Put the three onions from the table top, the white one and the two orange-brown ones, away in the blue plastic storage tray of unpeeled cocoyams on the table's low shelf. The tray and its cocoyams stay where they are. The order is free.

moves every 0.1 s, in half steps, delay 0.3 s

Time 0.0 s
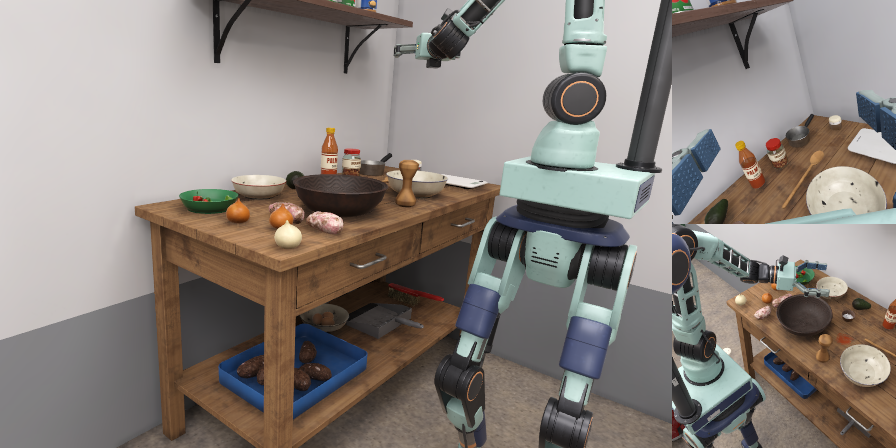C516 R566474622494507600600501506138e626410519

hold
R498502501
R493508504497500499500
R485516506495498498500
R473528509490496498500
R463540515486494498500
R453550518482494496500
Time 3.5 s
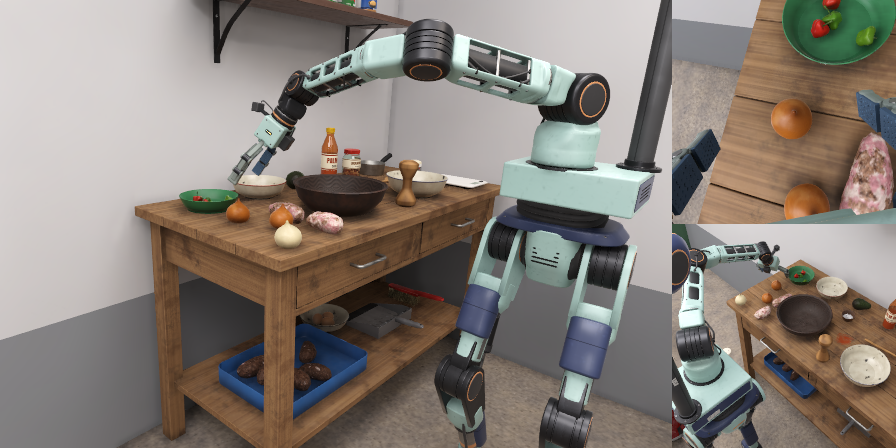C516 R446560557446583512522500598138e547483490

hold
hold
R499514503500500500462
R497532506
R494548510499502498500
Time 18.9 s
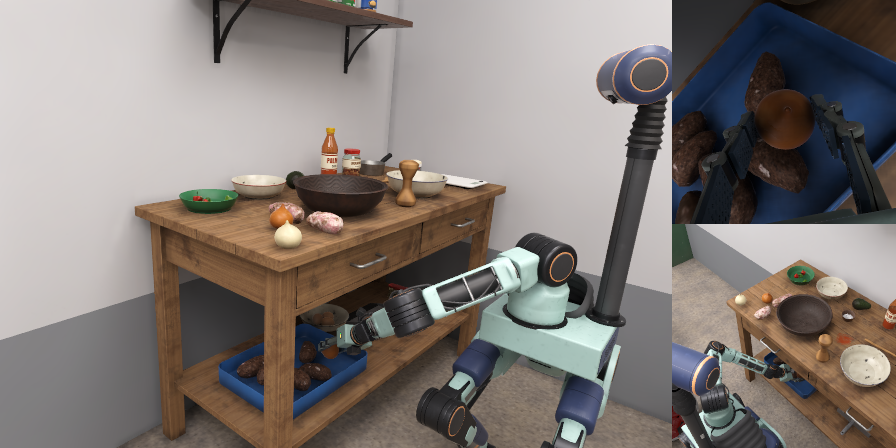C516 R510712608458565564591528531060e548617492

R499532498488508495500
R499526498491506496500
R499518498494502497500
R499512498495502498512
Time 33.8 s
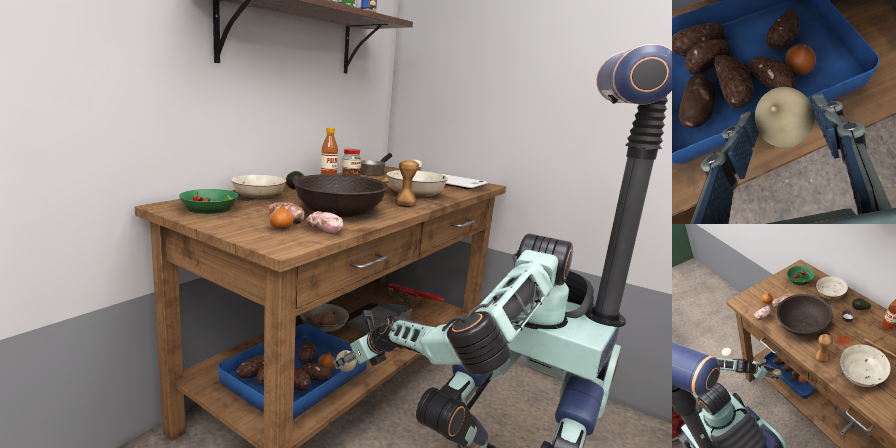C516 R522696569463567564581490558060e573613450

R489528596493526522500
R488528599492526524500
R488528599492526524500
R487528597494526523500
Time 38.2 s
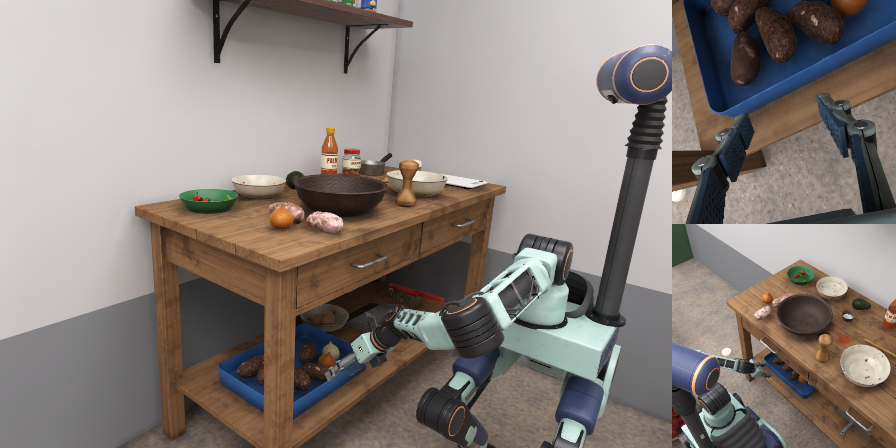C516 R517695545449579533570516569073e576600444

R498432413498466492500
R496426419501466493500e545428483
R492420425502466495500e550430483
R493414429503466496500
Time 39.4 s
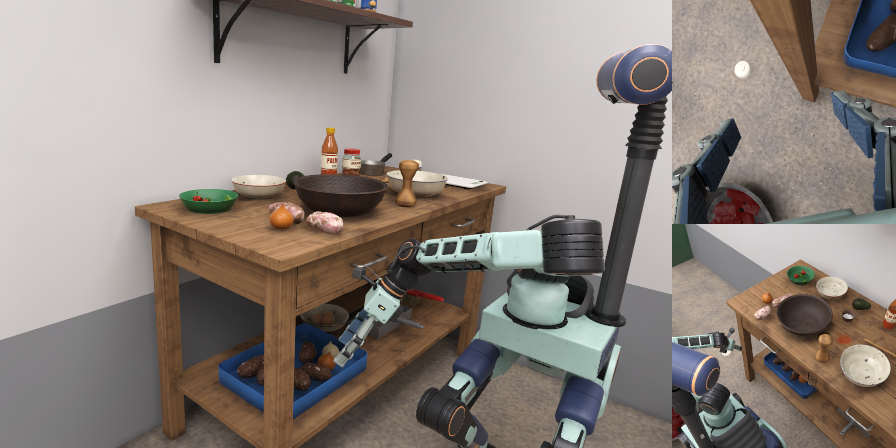C516 R515643498446584497505507600100e608554437

R490400460504470500500e525456521
R490398460503468501500e521458523
R488396464503468501500e513460525
R487396471504470500500e504458529
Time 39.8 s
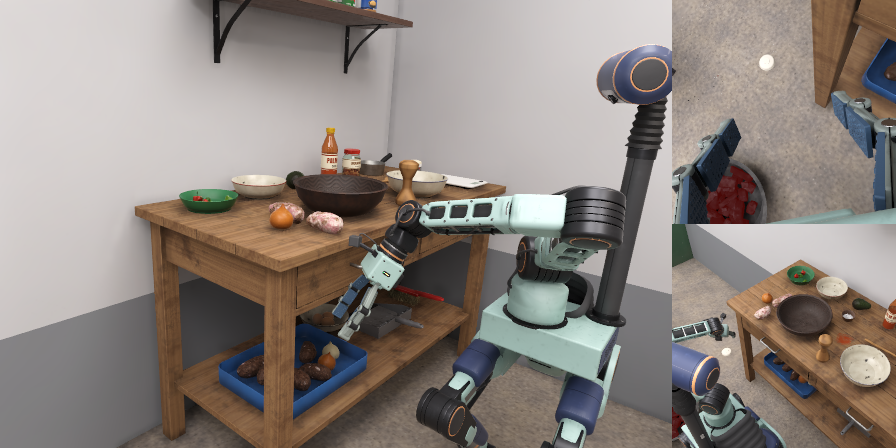C516 R513620489448585488482503598101e615544441

R483394480504470500500e493454535
R478394493503470501500e480454544
R473400517503474501500
R468410539500478500500
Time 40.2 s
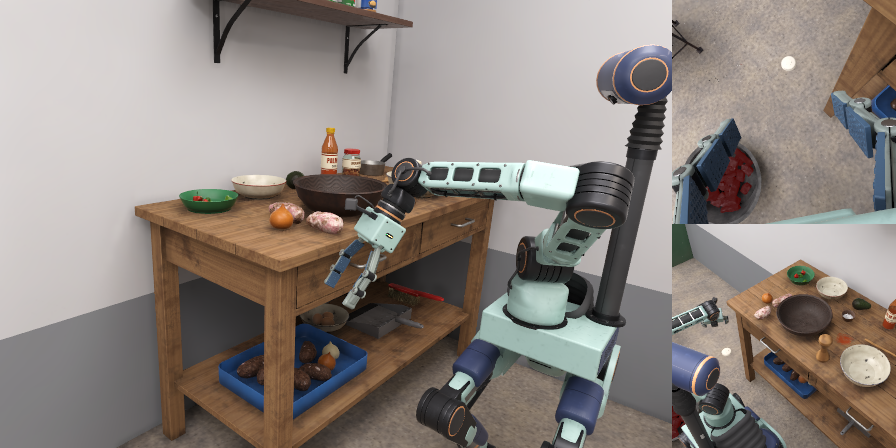C516 R511597482452585480460499592101e616535447

R462422561500484500500
R459436578500490500500
R458452587e435476570
R458464596e434486568
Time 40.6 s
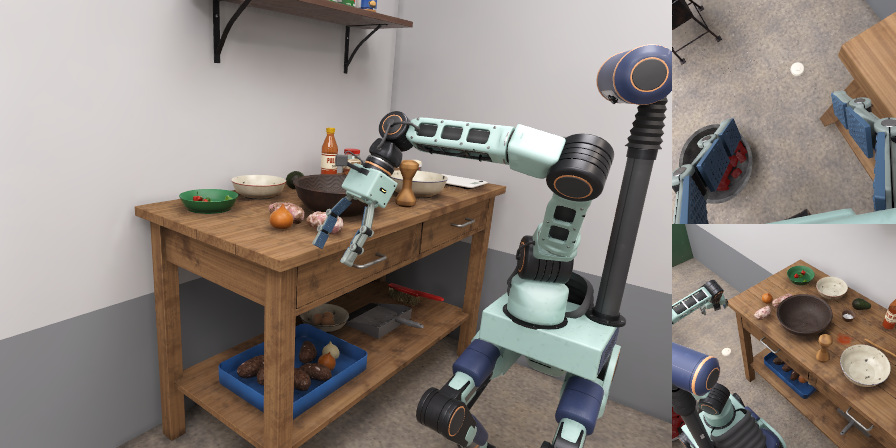C516 R505576488456586473444497583101e607525460

R460476597498502501500e436492567
R461480599e438498571
R461482602498504501500e437504574
R461484602498504501500e436510576
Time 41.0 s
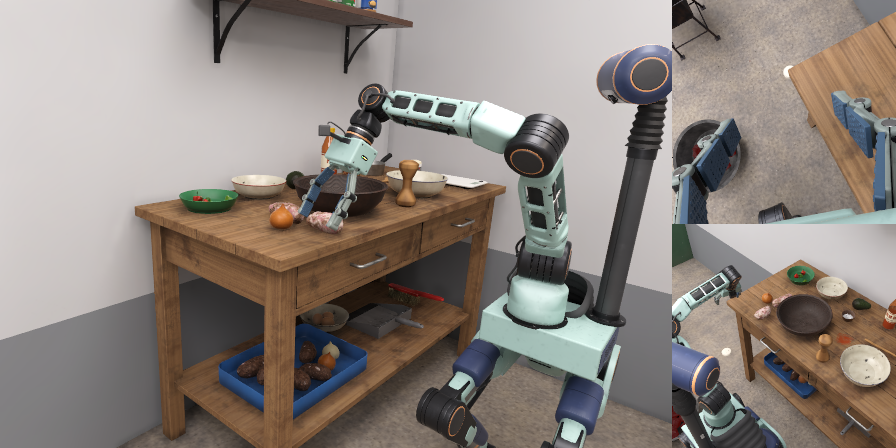C516 R496566507458586472442498581101e592521476

R460482604498504501500e438516580
R461484602498506501500
R466484595
R467486585499504503500
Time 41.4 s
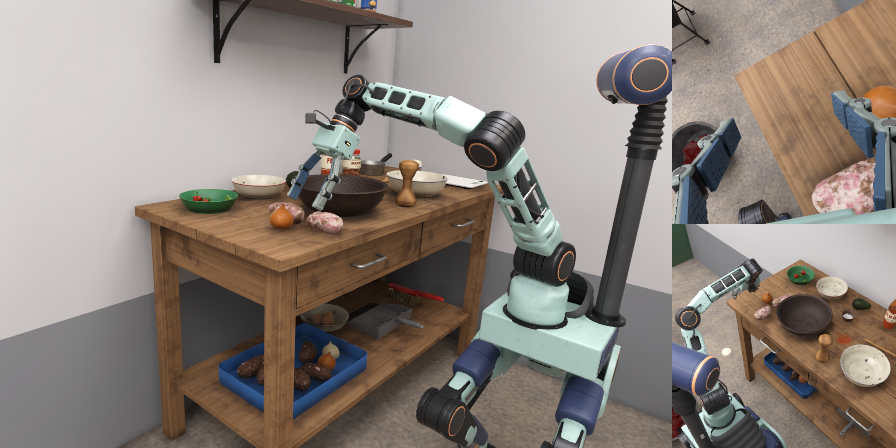C516 R487562529458586472443499582101e578524493

R474488568499504503500
R481492550
R488494529
hold
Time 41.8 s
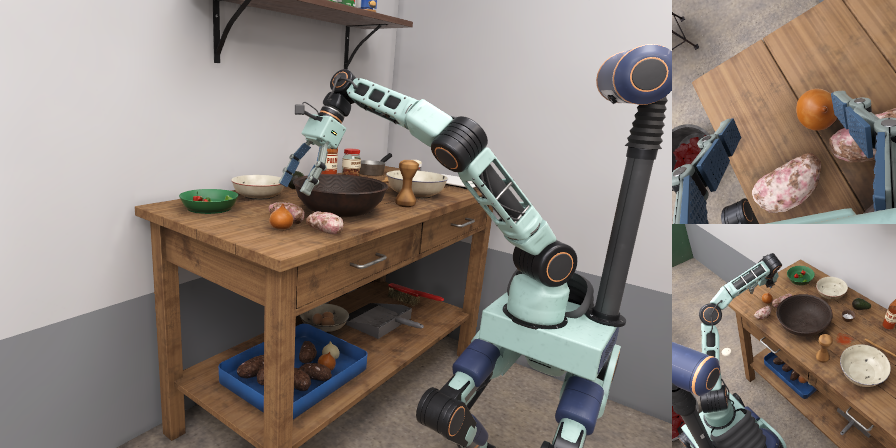C516 R480559549457586472446500584101e568528511

R500500500
hold
hold
hold
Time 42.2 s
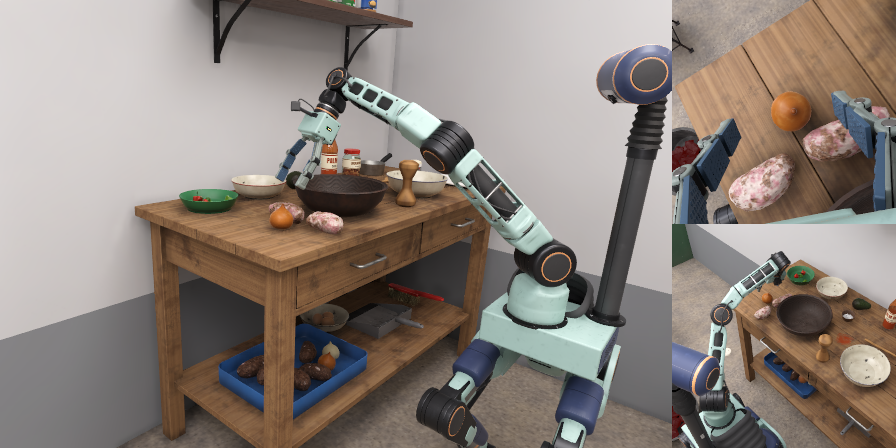C516 R478558554457586473446500584101e567530515

R497518499
R492536497
R487554496
R488560495
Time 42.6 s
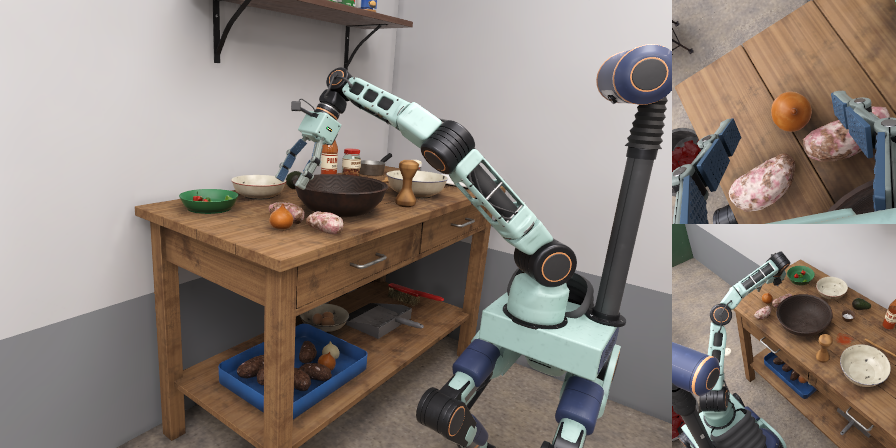C516 R478558554456586473446499584101e567530515

R488560495499502498500
R488554495
R489542497
R493534499
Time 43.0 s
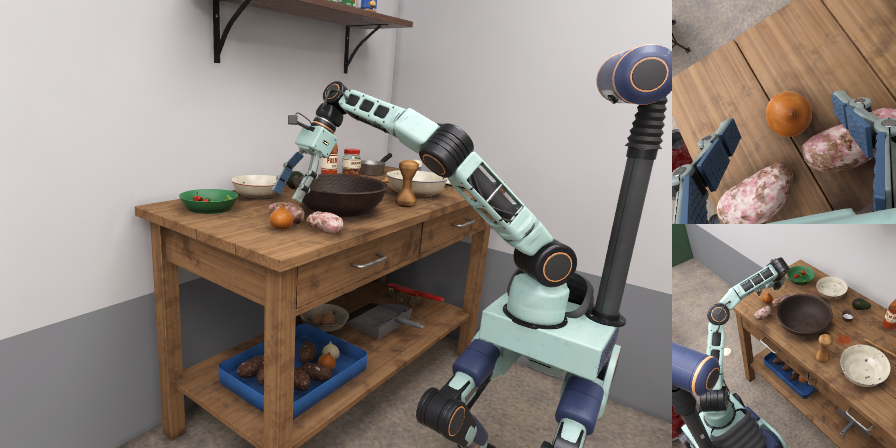C516 R476570553456586472446500584101e565532510

R495526498
R496516497
R499506498
R500502500
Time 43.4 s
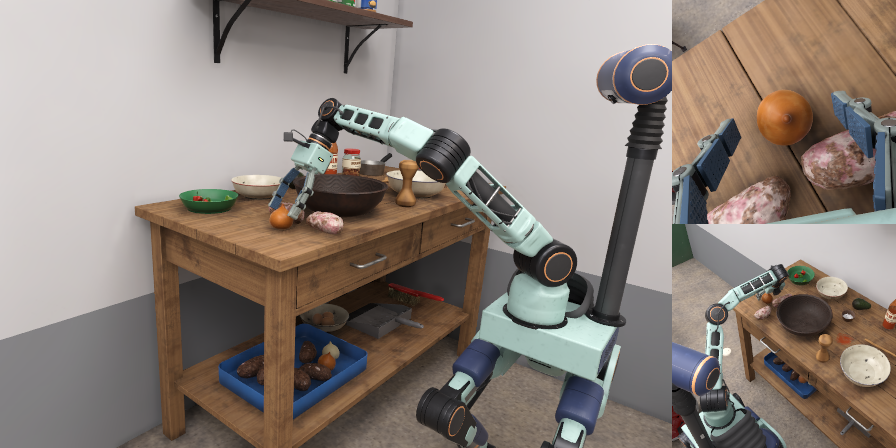C516 R474579552457586472447500585101e563534508

hold
R500500500500500500460
R500500500500500500460
R500500500500500500460
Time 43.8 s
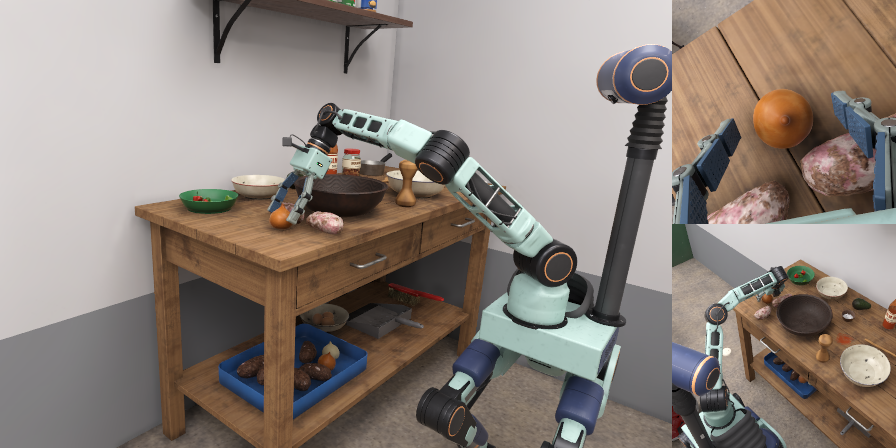C516 R473581552457586473447500585101e563534508

R500500500500500500460
R500500500500500500460
R500500500500500500460
R500500500500500500490
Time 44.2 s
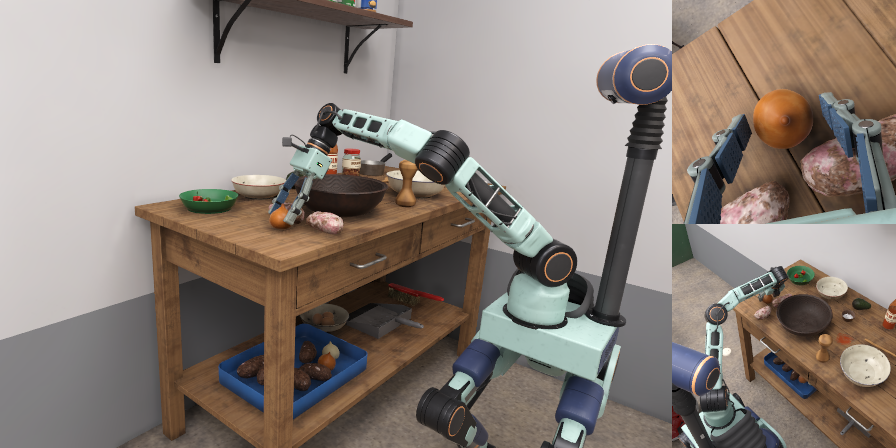C516 R473581552457586472447500585064e563534508

R500500500500500500490
R500500500500500500490
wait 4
R502482499e501500497
R506464499e504496503
R510444497
R512430494
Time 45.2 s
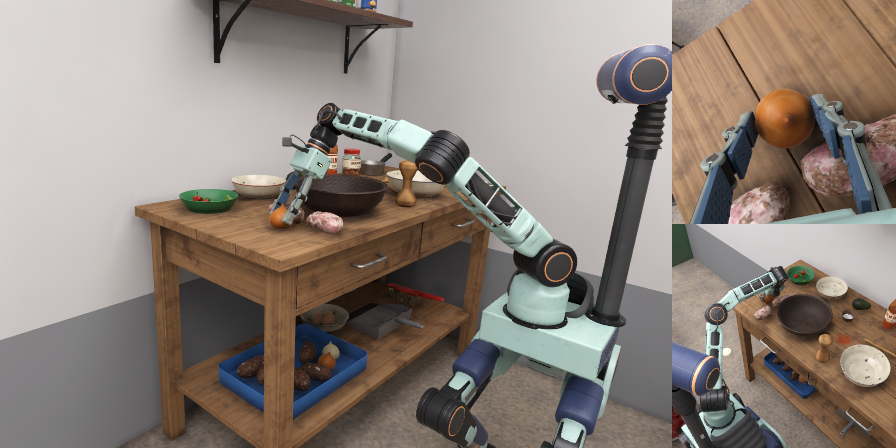C516 R473580552457586472447500585061e563534508

R517422473
R525424449
R531454421
R533488404499500498500
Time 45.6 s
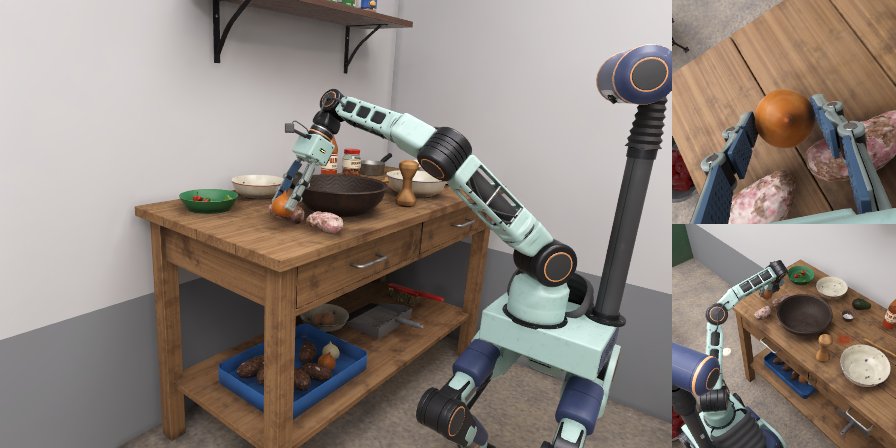C516 R476568550457586473447500585061e567531509

R531510396e547482412
R531518398500500496500
R530522394
R531522396
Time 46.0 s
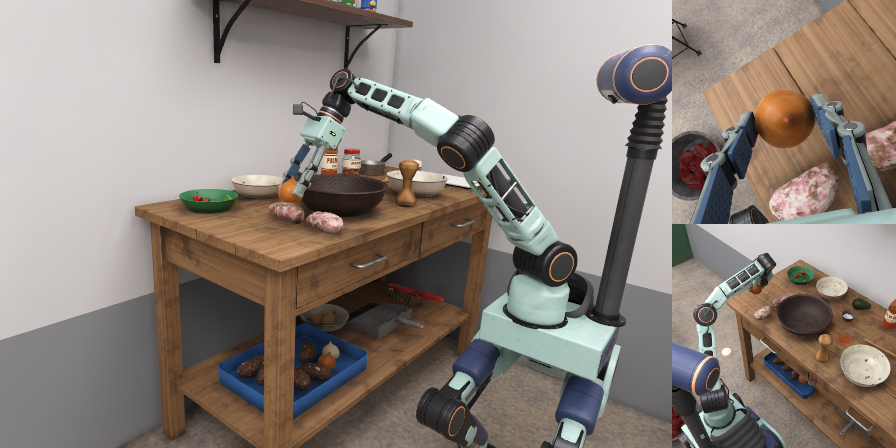C516 R482560533456586472447501585061e577524494

R532522397499500498500
R532524397498502496500e553506434
R533530399e551512433
R532538402498504496500e553514434
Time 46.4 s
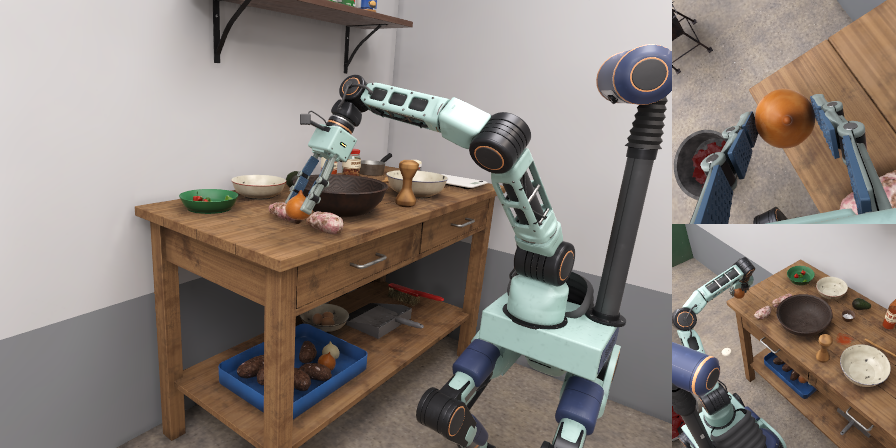C516 R489565510457586472447501585061e590522477

R535548412499508498500e556518435
R538562422499510498500e559526436
R539578441496516497500e554534438
R537590463496522497500e548538441
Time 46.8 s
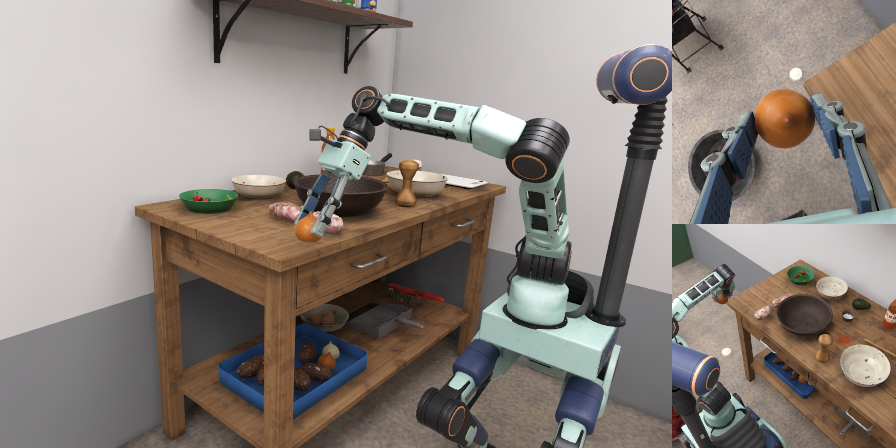C516 R496572488458586473450503587061e602526462

R535598489497524499500e539538450
R531602508497526499500e528538458
R527602526497526499500e516536465
R522598538498528501500e503534471
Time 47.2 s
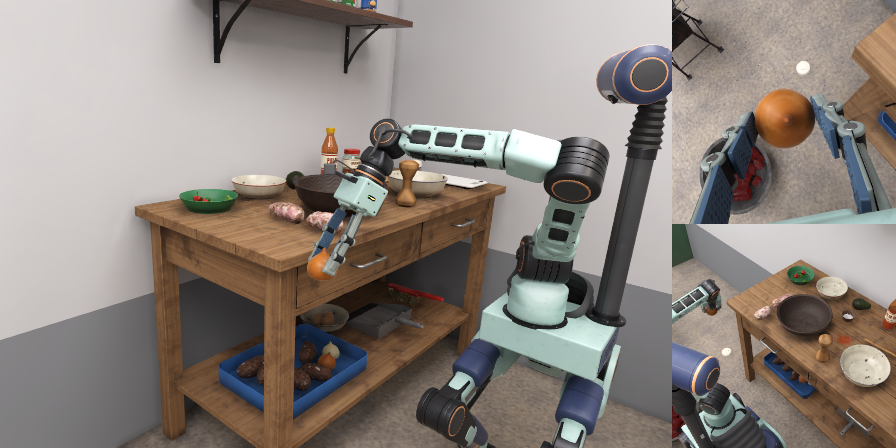C516 R504590477455586477462505592061e613533450

R521596545498528501500e495532478
R520598548497528499500e487534480
R520596551497526499500e478536480
R520596551498528501500
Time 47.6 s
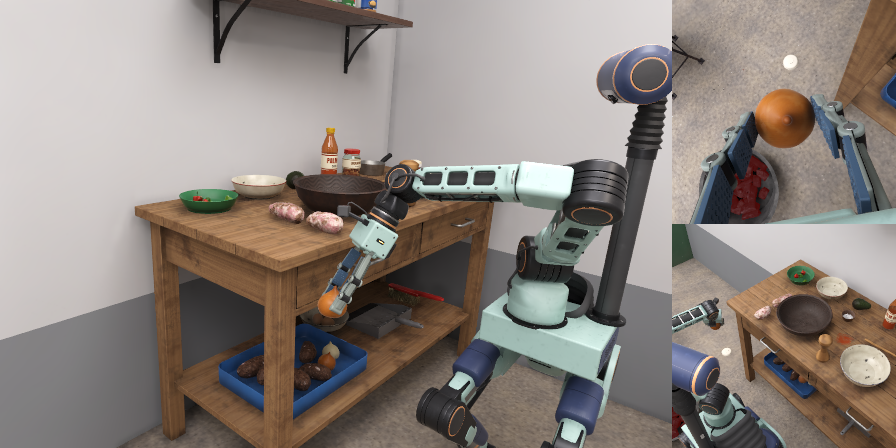C516 R509612483450585484482508598061e615541443

R520594551498528501500
R521598550498528501500e465548484
R520594551500526500500e461558482
R521594552500526500500e458566484
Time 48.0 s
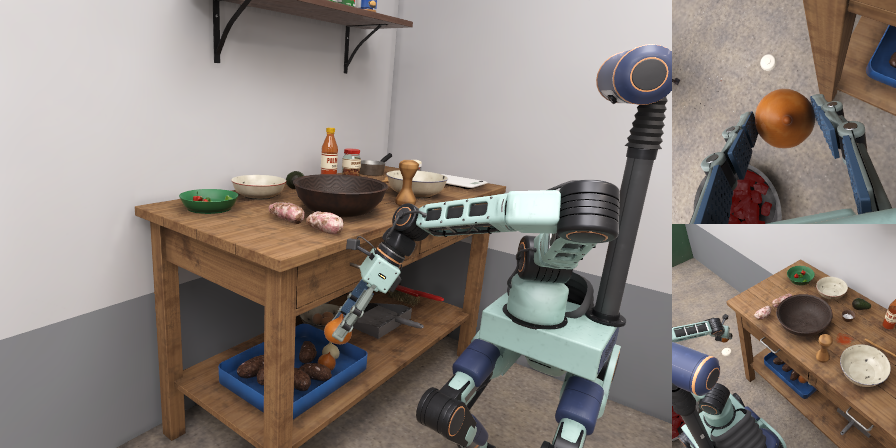C516 R514633494447585493502510599061e609548440

R521592557500528500500e457572486
R518590561503528501500
R515586564505526502500
R515584571508526503500
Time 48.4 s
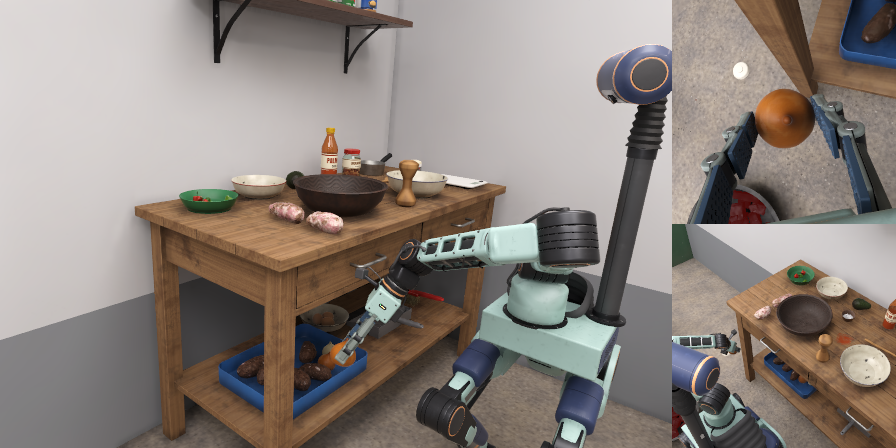C516 R518654505446584502522511597061e599563436

R512576575513526502500e473592496
R510572580516526501500
R508564588521524501500
R504556595523522501500
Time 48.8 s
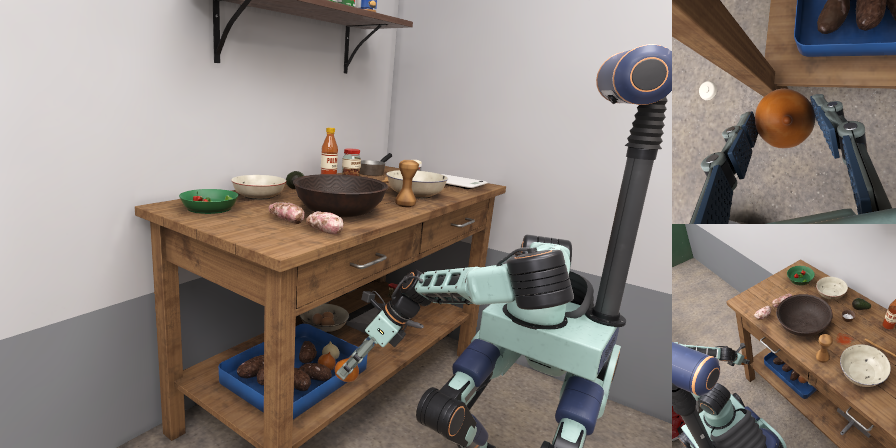C516 R521673520447583517541508591061e591582435

R502546598528520501500
R498538600530520502500
R496526592530516502500
R494514580528512501500
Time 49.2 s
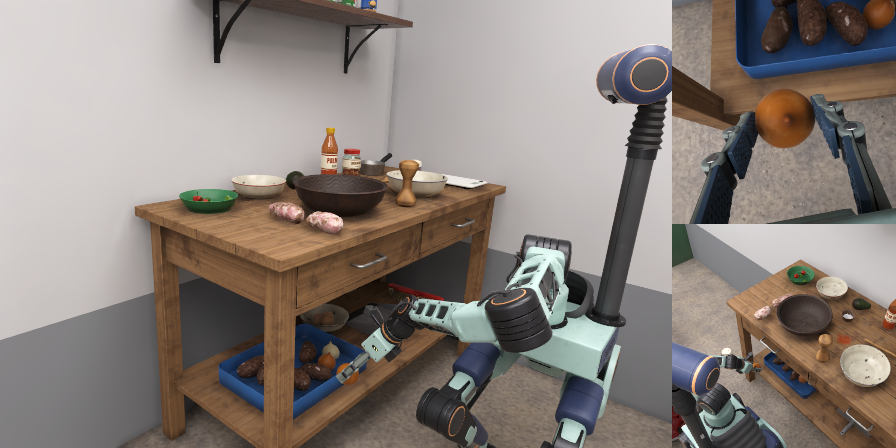C516 R522687540451578539556494582061e586601438

R493508565522508500500
R493504551520506499500
R496502527512504501500
R499500507
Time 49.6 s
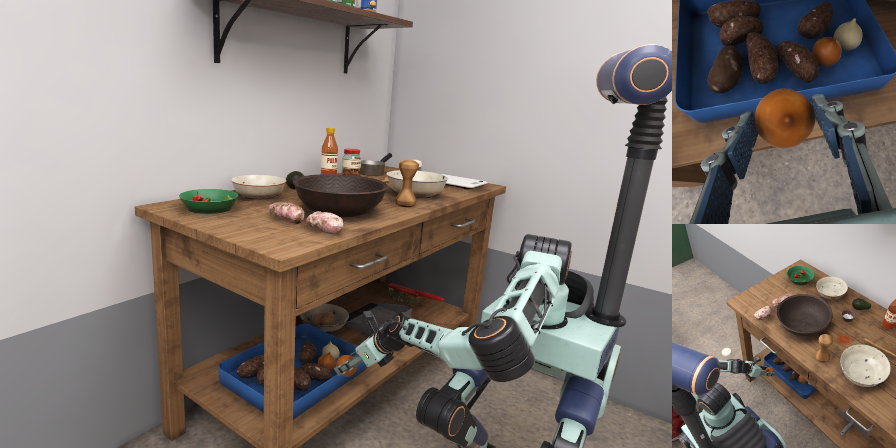C516 R521692559456567559565479573061e583614442

R499498498500500500500
hold
hold
R498504514497504504500
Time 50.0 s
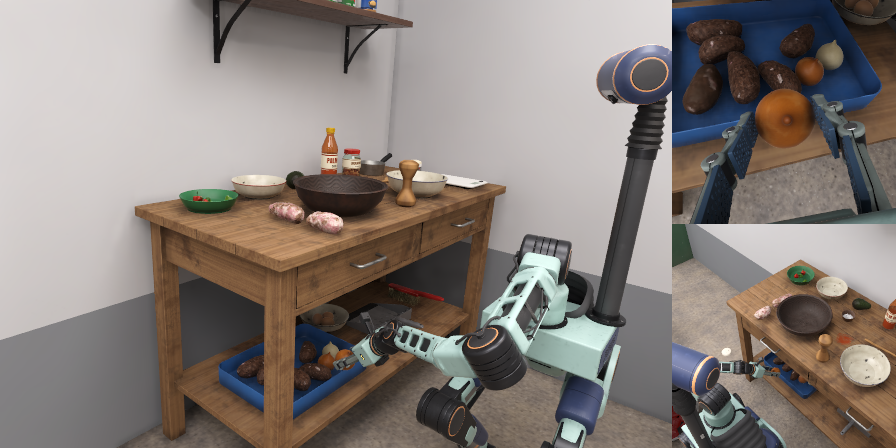C516 R521693564457563565567474569061e583617443

R500510530493510508500
R503516544489514513500
R504520552485518515500
R504524563484522517500
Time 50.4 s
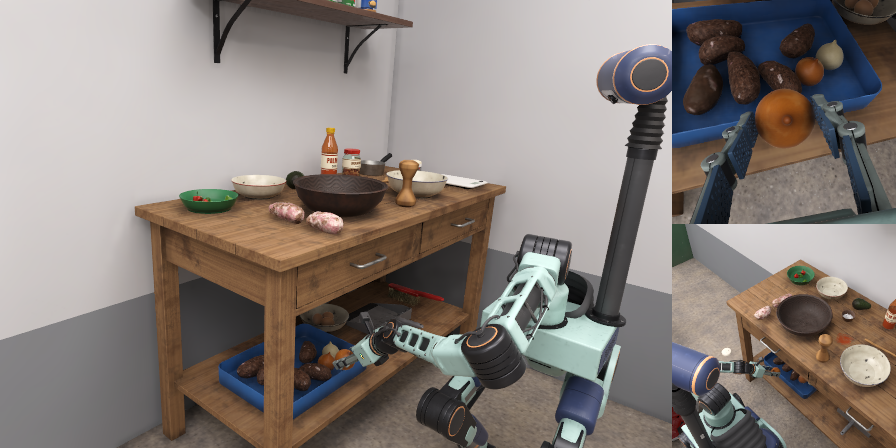C516 R521694566458563565569476568061e580617445

R503526571482526518500
R505528574481526519500
R504528572482524521500
R504528572482524521500
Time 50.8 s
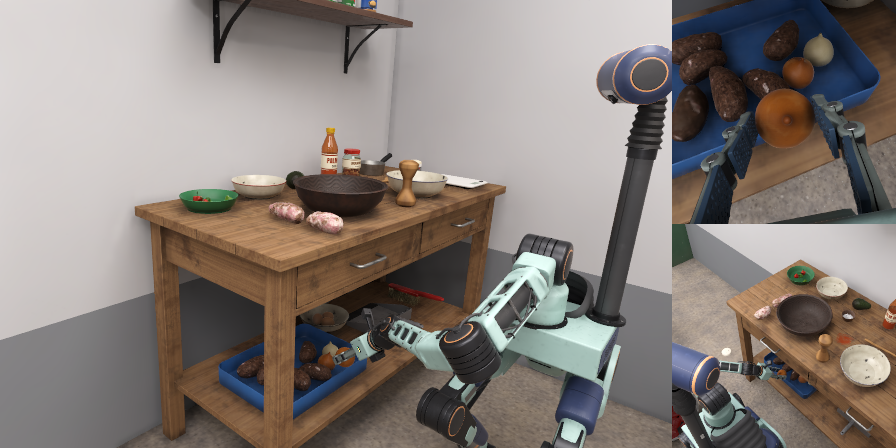C516 R521698579460566564580492559061e569620457

R504528572481524519500
R505532570480516513500e444486597
R507538566483506507500e451488605
R507536544488490495500e467494587
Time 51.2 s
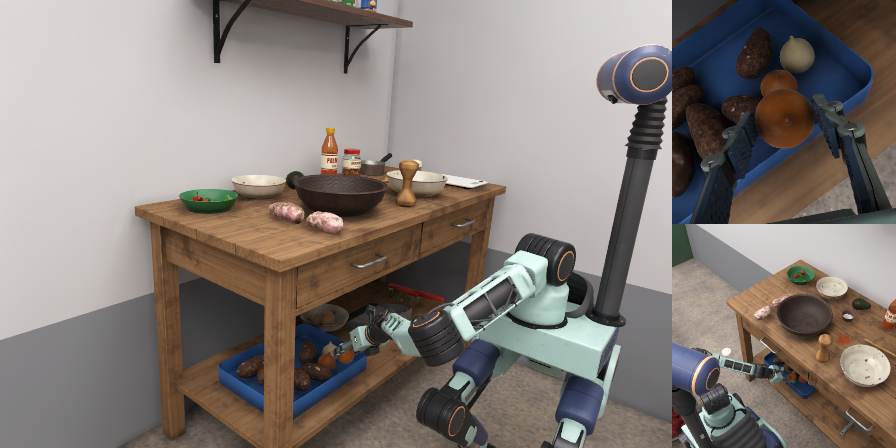C516 R522705595462569561590512542061e556621474

R505530518494474488500e483502558
R503526505498468483500e489502544
R505526504498468483500e489498544
R505522504498472483500e487490545
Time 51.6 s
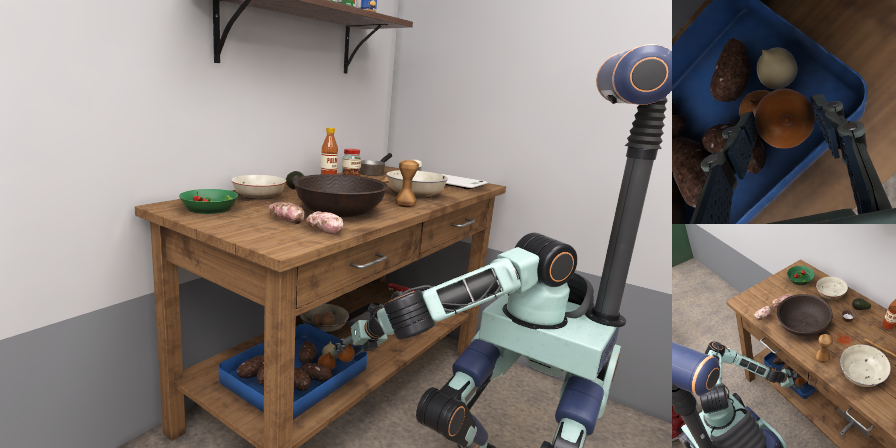C516 R523713606461575553589518541061e549620493

R504520503497474486500e489490544
R504520503498476488500e493496535
R504516503499480489500e494494532
R504514503499482489500e495494530
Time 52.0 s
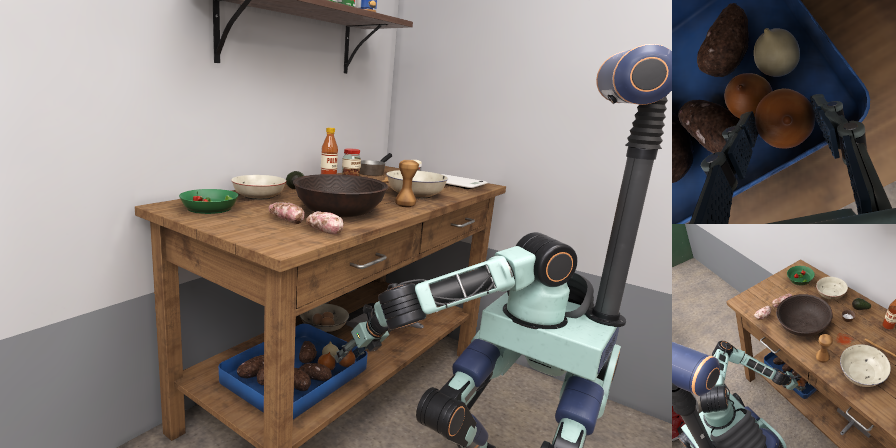C516 R524718608460581542579508560061e546619502

R501512502498484492500e496494527
R501510502499488494500e499498519
R504508503500490496500
R501504502500492496500
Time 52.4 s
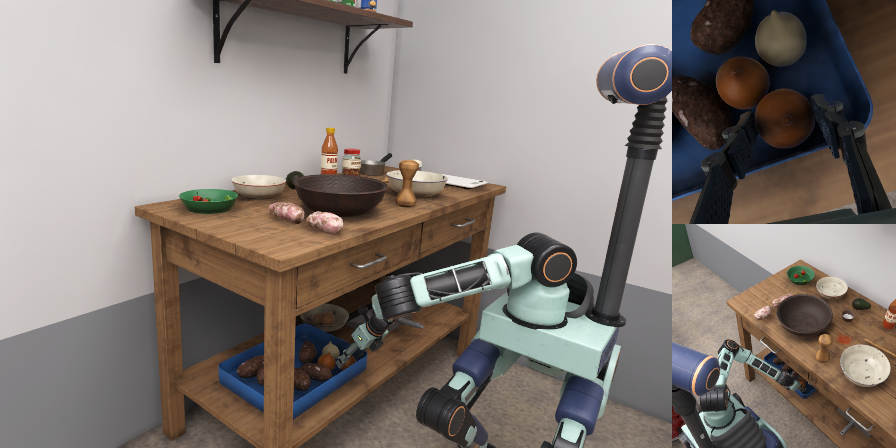C516 R525722608461585535570502572061e545618508

R500504500501496497512
R500502500
R502500499500500500500
R500500500
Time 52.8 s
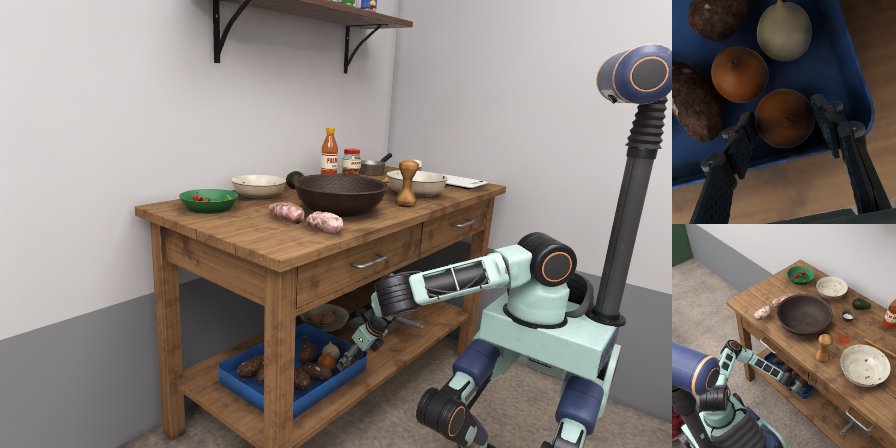C516 R525723609462587532564500576061e546619510

hold
hold
hold
R500496500499504503500
